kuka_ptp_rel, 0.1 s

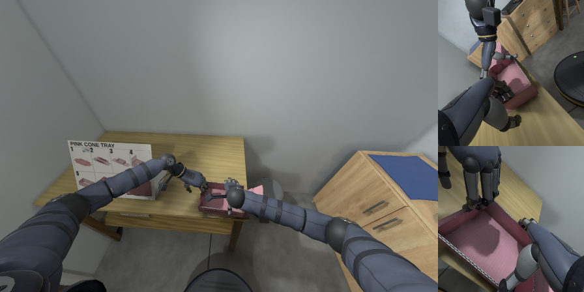R joints 40 21 -79 96 10 -72 73, 473 -13 847, -4 0 -100, 99 11 -4, 96, tips 15 -36 106, 21 130 107, 4 130 108, -12 131 105, -30 124 85. L joints 44 41 -65 83 94 -60 -70, 480 146 879, 0 -2 -100, 7 100 -2, 44, tips 15 -17 124, 22 -75 124, 4 -76 124, -13 -78 121, -28 -80 109. Torso joints 827. Base. Camera 128 6 1542, 72 6 -69, 8 -100 0

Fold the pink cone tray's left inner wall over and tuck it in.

R: PTP_REL {A1 0.79, A2 0.33, A3 -0.17, A4 1.31, A5 0.81, A6 -1.00, A7 0.02}
L: PTP_REL {A1 0.65, A2 0.96, A3 0.27, A4 2.08, A5 -0.07, A6 -0.67, A7 1.61}
L: GRIP(47.2)
